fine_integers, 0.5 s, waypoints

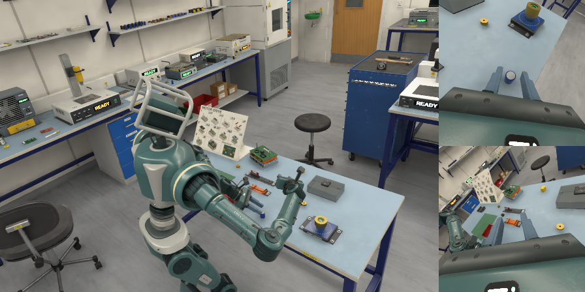R 495 -197 1013, 48 82 -31, 76 -56 -32, 36. L 398 -125 834, 53 -62 -57, -75 -66 0, 39. Base. Camera -304 -1067 1883, 42 76 -50, 83 -54 -12
49540,-19651,101311,-19473,-7090,-11490,3614,39761,-12473,83389,22668,-10298,11747,3869,0,0,0

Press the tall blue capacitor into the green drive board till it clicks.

49541,-19653,101325,-19465,-7098,-11480,3614,40544,-13396,80849,22669,-10304,11761,3869,-5,-22,-3
